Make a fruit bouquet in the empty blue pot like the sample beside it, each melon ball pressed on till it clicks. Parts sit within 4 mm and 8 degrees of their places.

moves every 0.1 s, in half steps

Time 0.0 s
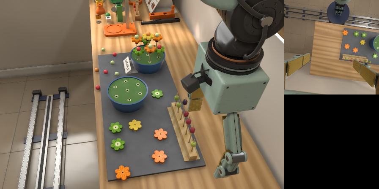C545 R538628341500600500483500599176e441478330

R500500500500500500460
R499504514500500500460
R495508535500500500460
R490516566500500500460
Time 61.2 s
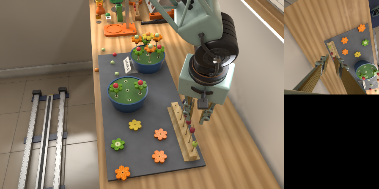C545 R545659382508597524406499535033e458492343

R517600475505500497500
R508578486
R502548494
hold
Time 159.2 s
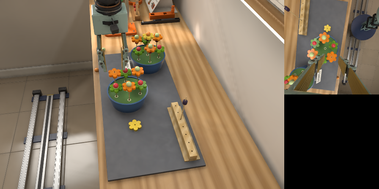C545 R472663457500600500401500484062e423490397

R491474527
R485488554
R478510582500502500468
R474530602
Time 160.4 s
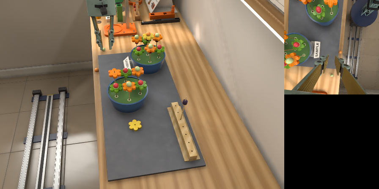C545 R457677513500600498401500489030e416519436

R468544613506502499500
R470546614506504499500
R473556607
R476570594506502499500
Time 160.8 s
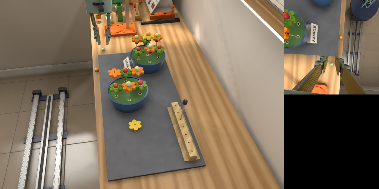C545 R449688539500600497400499491030e413538451

R484574567
R491564537
R498540512
R500516503
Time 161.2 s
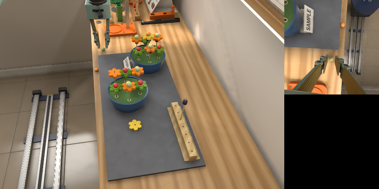C545 R447701549500600498400500491030e412551459

hold
hold
hold
hold
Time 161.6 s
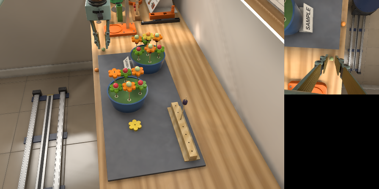C545 R447702549500600500400500491030e412550458

R503502500
hold
hold
hold
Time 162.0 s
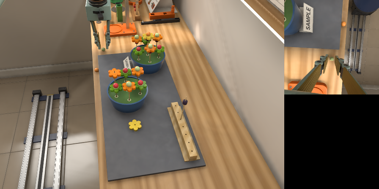C545 R447702549500600500400500491030e413550458

R500500500500500500470
hold
hold
hold
hold
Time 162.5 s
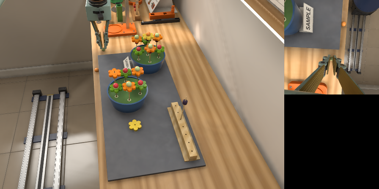C545 R447702549500600500400500491003e413550458

hold
hold
R497508500
R496516499
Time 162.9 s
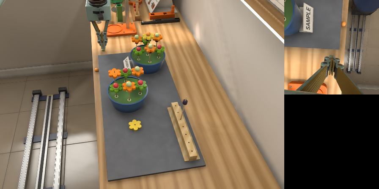C545 R447702549500600500400500491000e413550458

R497518500
R499510502
R501504508
R499502517
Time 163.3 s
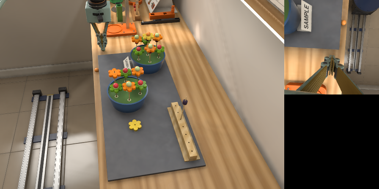C545 R447705549500600500400500491000e413552459

R498502522
R498504522
R499502520
R499502520
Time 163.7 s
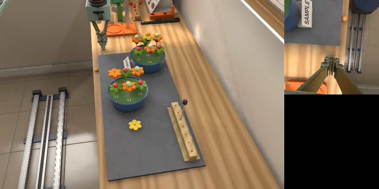C545 R446705554500600500400500491000e412556461

R498502522
R498502522
R500496513
R500490503
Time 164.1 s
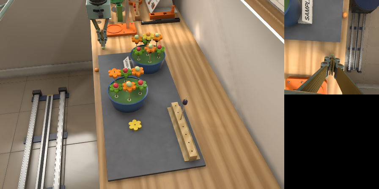C545 R446705558500600499400500491000e412559463

R501490496
R500496490500500500535
R501500493500500500500
hold
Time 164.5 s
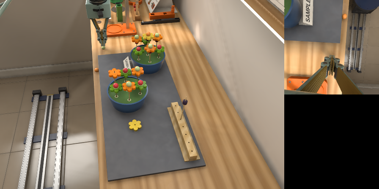C545 R446703557500600500400500491000e412557462

hold
hold
hold
hold
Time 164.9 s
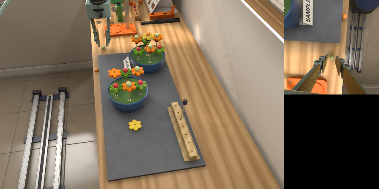C545 R446703557500600500400500491035e412557462

hold
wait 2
R498520499
R498538499500500500484
R500534500
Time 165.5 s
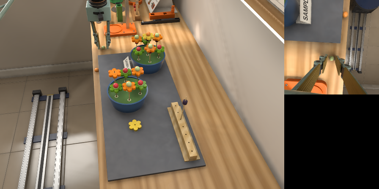C545 R446707556500600500400500491035e412559463

R500510500
hold
hold
hold
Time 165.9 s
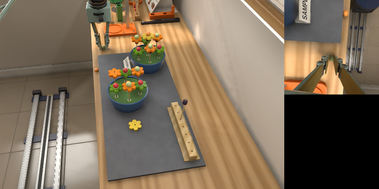C545 R446708556500600500400500491020e412560463

R501478496
R503452487
R512428456
R520424424
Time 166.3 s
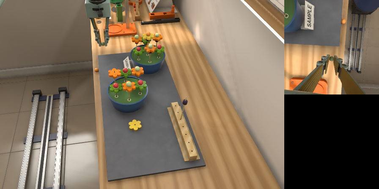C545 R447698550500600500400500491020e412551459

R529430397
R530440386
R531450379
R531450379
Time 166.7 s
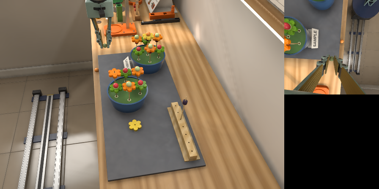C545 R454685526501600502400501491020e415528443

R531450379
R532452377
R532450377
R533452380
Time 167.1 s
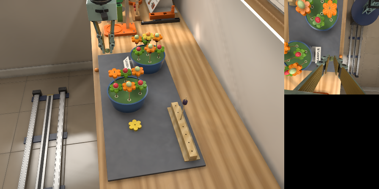C545 R460675500500600503400501491020e418510426

R533452380
R533452380
R533450380
R531452379
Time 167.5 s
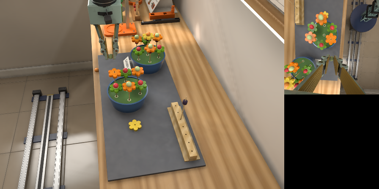C545 R467664474500600502400501491020e420496408

R529462387
R525478405
R518504440
R509524469
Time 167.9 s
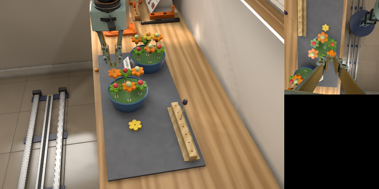C545 R472661457500600502400500491020e421488395

R503522493
R500508497
hold
hold
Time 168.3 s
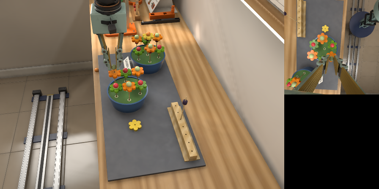C545 R472663456500600500400500491020e422490396

R503508500
R501512498
R500512500
R500504500
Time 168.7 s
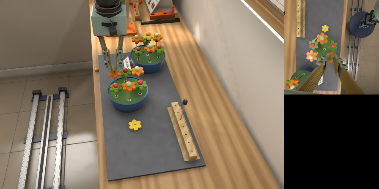C545 R472665456500600500400500491020e423491397

hold
hold
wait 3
R500502500
R500506500
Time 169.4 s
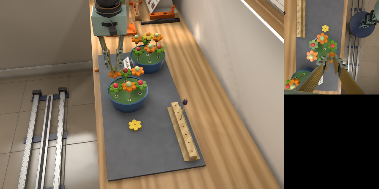C545 R472665456500600500400500491020e423491397

R500512500
R500512500
R500510500
R500506500
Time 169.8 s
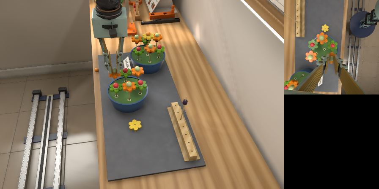C545 R472668456500600500400500491020e424492399

hold
hold
hold
hold
R500500500500500500509
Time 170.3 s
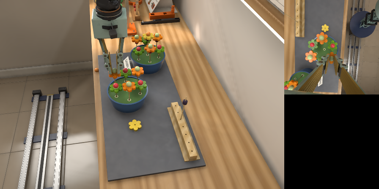C545 R472668456500600500400500491020e424492399

hold
hold
hold
R500496500
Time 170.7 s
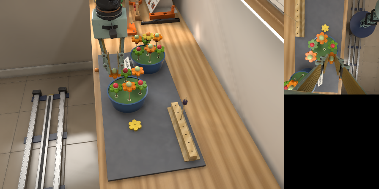C545 R472668456500600500400500491029e424492399

R500482500
R499468502
R499474502
hold
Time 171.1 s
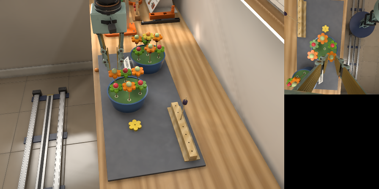C545 R472663457500600500400500491029e422490396

hold
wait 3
R500500500500500500471
hold
hold
